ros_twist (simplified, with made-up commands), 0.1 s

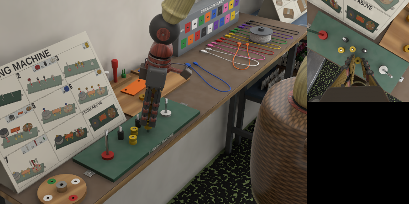R 453 228 62, 14 8 -99, 49 -87 0, 19. Base. Camera -178 1136 761, 48 -71 -51, -83 -56 0

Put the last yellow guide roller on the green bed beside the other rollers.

twist: {linear: {x: 0.004, y: 0.007, z: -0.039}, angular: {x: 0.00, y: 0.00, z: 0.00}}
gripper: {position: 0.000}
cmd_vel: {linear: {x: 0.000, y: 0.000}, angular: {z: 0.00}}
